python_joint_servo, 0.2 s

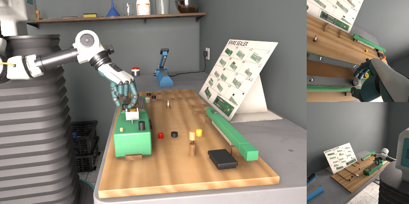R joints -6 16 110 -5 -73 37, 405 -351 93, 0 1 -100, 86 -50 -1, 27, tips 15 27 124, 24 68 126, 6 70 125, -10 40 63, -21 39 58. Torso joints 397. Base. Camera 377 -1151 315, 15 95 -27, 98 -17 -5
arm.servo_j([-0.107, 0.285, 1.922, -0.080, -1.267, 0.648])
arm.gripper.move(0.027)
arm.move_thumb(0.015, 0.027, 0.124)
arm.move_index(0.024, 0.068, 0.126)
arm.move_middle(0.006, 0.070, 0.125)
arm.move_ring(-0.010, 0.040, 0.063)
arm.move_little(-0.021, 0.039, 0.058)
torso.move(0.397)
base.move(0.000, 0.000, 0.000)

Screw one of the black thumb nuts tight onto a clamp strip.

arm.servo_j([-0.104, 0.281, 1.921, -0.084, -1.265, 0.636])
arm.gripper.move(0.025)
arm.move_thumb(0.015, 0.028, 0.124)
arm.move_index(0.024, 0.066, 0.126)
arm.move_middle(0.006, 0.069, 0.125)
arm.move_ring(-0.010, 0.040, 0.066)
arm.move_little(-0.021, 0.039, 0.060)
